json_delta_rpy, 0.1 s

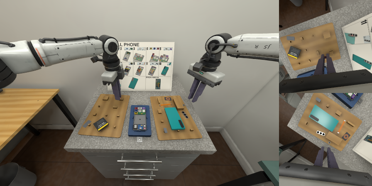R 531 -274 67, 0 0 -100, 90 44 0, 14. L 554 115 57, 1 0 -100, 98 -20 1, 9. Base. Head 0 40. Camera 155 0 419, 76 0 -64, 0 -100 0

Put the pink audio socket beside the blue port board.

{"left": {"position": {"x": -20.8, "y": -17.4, "z": 0.6}, "rotation": {"roll": 0.1, "pitch": 0.4, "yaw": 1.5}}}
